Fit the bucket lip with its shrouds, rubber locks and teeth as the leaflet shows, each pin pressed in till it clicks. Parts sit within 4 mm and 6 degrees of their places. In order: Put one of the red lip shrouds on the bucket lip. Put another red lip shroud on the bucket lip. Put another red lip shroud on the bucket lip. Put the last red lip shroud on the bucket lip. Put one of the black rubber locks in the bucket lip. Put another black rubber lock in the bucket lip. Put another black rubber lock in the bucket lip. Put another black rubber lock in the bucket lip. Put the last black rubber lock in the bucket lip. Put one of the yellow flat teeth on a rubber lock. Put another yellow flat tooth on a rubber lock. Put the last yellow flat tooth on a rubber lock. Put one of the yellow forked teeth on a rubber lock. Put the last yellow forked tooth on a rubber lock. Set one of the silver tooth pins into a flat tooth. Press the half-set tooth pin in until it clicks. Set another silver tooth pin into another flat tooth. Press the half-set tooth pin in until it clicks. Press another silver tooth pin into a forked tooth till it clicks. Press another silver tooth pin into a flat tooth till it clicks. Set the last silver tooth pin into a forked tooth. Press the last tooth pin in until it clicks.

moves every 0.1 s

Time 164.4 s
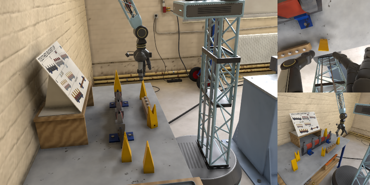C522 R496620630500600500521500598056t500459676i530624657m500539678r470625657e460441621

R500519500t500504499i500498502m500494499r500497502
R500530500t500501500i500501500m500499500r500499500
R500535500r500501499e489539497
R500537500e490541496
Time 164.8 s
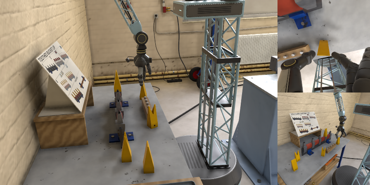C522 R496631630500600500521500598052t500461675i530625657m500536678r470623658e456453621

R501535500e492539496
R500528500
R500520500
R500510500
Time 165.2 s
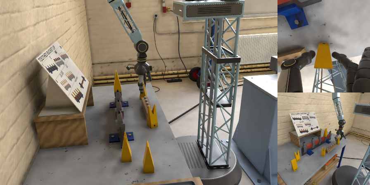C522 R495642630500600500521500598053t500460676i530624658m500537678r470625657e454466620

hold
hold
hold
Rt500503500m500497500
Rt500505500m500496500
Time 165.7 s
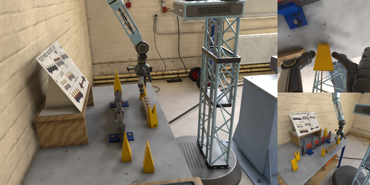C522 R496643630500600500521500598051t500462676i530624658m500536678r470625657e454467620

Rm500496500
Rt500505500m500496500
Rt500505500m500496500
Rm500496500
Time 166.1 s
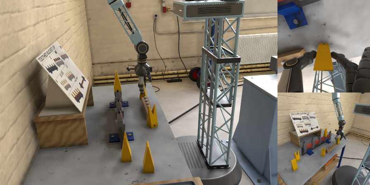C522 R496643630500600500521500598041t500467676i530624658m500531678r470625657e454467620

Rt500499500m500496500
Rt500499500m500496500
Rt500510497i500499501m500487496r500497503
Rt500521494i500496504m500472490r500493506
Rt500529490i500492507m500461482r500493506
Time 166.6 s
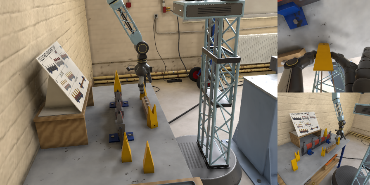C522 R496643630500600500521500598036t500469675i530622660m500528677r470621660e453467620

Rt500527490i500491507r500492506
R499495500500499500500t500527490i500492506m500460482r500492506
R498488499i500492506r500492506
R495479494500499500500i500492505r500492505
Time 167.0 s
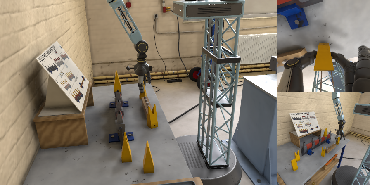C522 R495641629500600500520500598035t500469675i530612668m500528677r470611667e454465619

R491471487500498500500i500493505r500492505
R483466478500497500500i500496502r500492505
R476468469500496500500i500497502r500492505e513455471
R471471461500496500500i500499500r500493504e516458464
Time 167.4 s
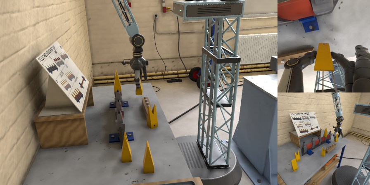C522 R488630620500600500516500599035t500470675i530605672m500528677r470602673e457451613

R472472456500496500500i500497501e518464462
R479470454500496500500e521465462
R489468453500496500500i500495502r500498501e524465460
R498466452500496500500i500494503e527465460
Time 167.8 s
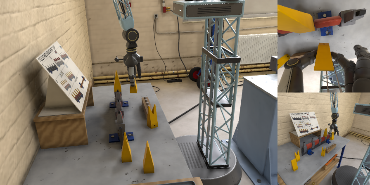C522 R481618601500600500510500599035t500470675i530601674m500528677r470598675e465436597

R503465451500496500500i500494503e530464462
R503465452500496500500e532465463
R501467452499496500500e534468465
R495470450499496500500e533472468
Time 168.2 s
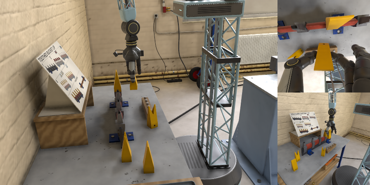C522 R482606582500600500505500600035t500470675i530596676m500528677r470598676e478422582

R489476448500496500500e531479470
R484480447500496500500
R481483446500496500500
R480483447500495500500
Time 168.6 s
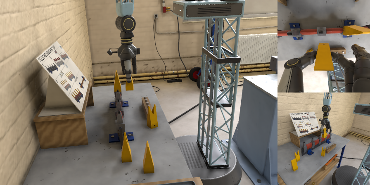C522 R476599560500600501499499600035t500470675i530596676m500528677r470598676e490415569

R480483447500496500500e520495478
R480484448499496500500e516497482
R480485449499496501500e514500482
R482488452499496501500
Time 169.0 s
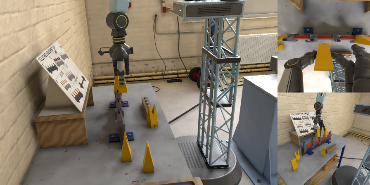C522 R468593539500600500494500600035t500470675i530596676m500528677r470598676e497414561

R485494457500497501500
R489502469500498500500
R492509481
R496509491
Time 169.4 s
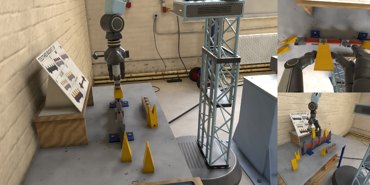C522 R464596528501600501491499600035t500470675i530596676m500528677r470598676e499418554

R498505498
R499498500499500501500
R500497501
hold
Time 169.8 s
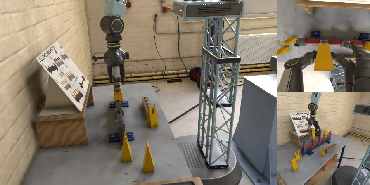C522 R464597527500600500491500600035t500470675i530596676m500528678r470598676e498420553

R500498500
R500501501
R500505501501500499500
R500506501
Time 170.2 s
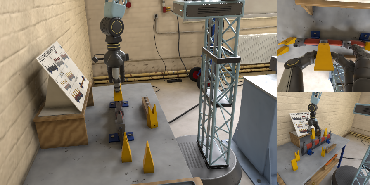C522 R464599527501600501491499600035t500470675i530596676m500528678r470598676e498421553

R500505500
R501503500500499500500
R501503501
R500507500
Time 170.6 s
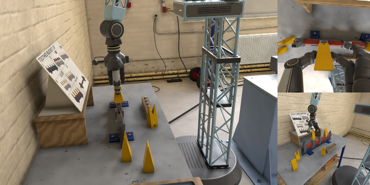C522 R464601527501600501490499600035t500470675i530596676m500528677r470598676e497424552

R500511500
R500514500
R500513501
R501512501
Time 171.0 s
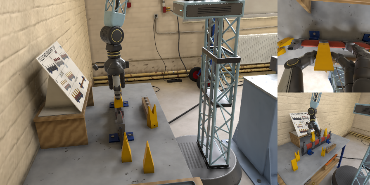C522 R463607527501600501490499600035t500470675i530596676m500528677r470598676e495429550

R501510501
R500507500
R500504500
R500501500
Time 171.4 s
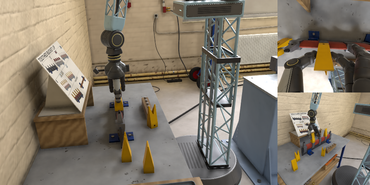C522 R464611527501600501490499600035t500470675i530596676m500528678r470598676e493433549

R500500500
hold
hold
R500501501t500520493i500499500m500469487
Rt500507498m500489497
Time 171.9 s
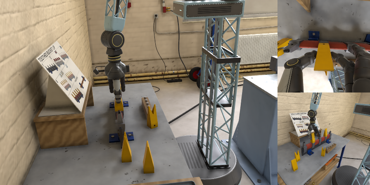C522 R464612527501600501490499600035t500470675i530595676m500528677r470598676e493433549

R500502501t500499500i500501500m500500501
Ri500501500m500501500
R500503501t500499500
Rm500500499
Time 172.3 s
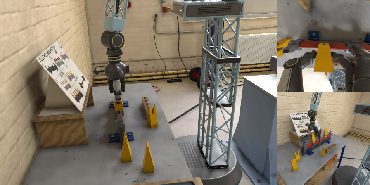C522 R463613527501600501490499600040t500467675i530596676m500530678r470598676e493434549

Rt500498500m500502500
R501498500t500493500i500509495m500507500r500509495
R501490500t500492500i500517490m500507500r500516490
R500479500t500494500i500517490r500520487
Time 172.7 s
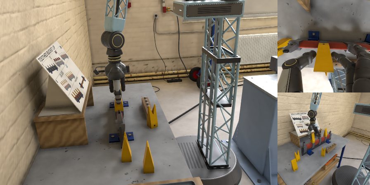C522 R464612527501600501490499600050t500462676i530604672m500535678r470605671e493433549

R500468500t500498500i500516489r500516489
R501461499i500513490r500511491e512468511
R507459492r500506494
R513464482i500506495r500503497
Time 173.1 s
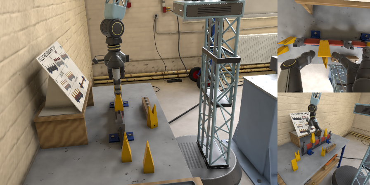C522 R464597526501600501490499600054t500460675i530622659m500538678r470620661e498421552

R524487470
R530512461500501500500
R532528457r500505496
R529528455500501500500
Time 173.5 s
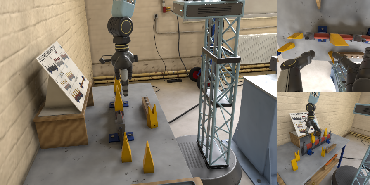C522 R475598512501600501491499600054t500460675i530624657m500538678r470621660e508423542

R525521451500501500500r500504496
R520516447499502500500e521525470
R516515443r500501499e521525472
R514517444499501501500e521528473
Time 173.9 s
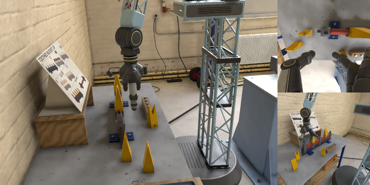C522 R483605495501600501493499600054t500460675i530624657m500538678r470624657e517433530

R515518445500501501500e522530473
R515518445499502501500e522532474
R515518445e521533476
R515518447
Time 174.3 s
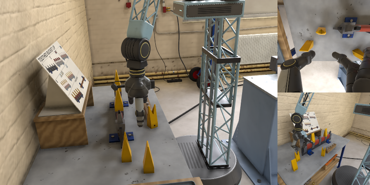C522 R490613469500600501495499600054t500460675i530624657m500538678r470625657e526446519

R514516452499501500500
R512514459
R509510469499501501500
R507507478499501501500
